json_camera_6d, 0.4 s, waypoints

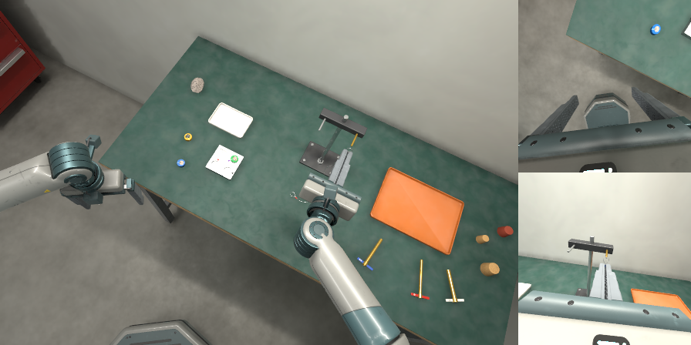R 221 -41 858, 42 -69 59, 89 44 -11, 2. L -392 79 909, -7 38 92, 99 -7 11, 128. Camera 1002, 7 -37 -92
{"right": {"position": [0.221, -0.041, 0.858], "rotation": [0.181, -0.574, -0.798, 0.891, 0.439, -0.114], "gripper": 0.002}, "left": {"position": [-0.392, 0.079, 0.909], "rotation": [-0.107, -0.924, 0.368, 0.992, -0.073, 0.105], "gripper": 0.128}}

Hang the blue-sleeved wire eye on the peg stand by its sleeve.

{"right": {"position": [0.232, -0.060, 0.866], "rotation": [0.180, -0.573, -0.799, 0.891, 0.439, -0.114], "gripper": 0.000}, "left": {"position": [-0.392, 0.079, 0.909], "rotation": [-0.107, -0.924, 0.367, 0.992, -0.073, 0.104], "gripper": 0.128}}
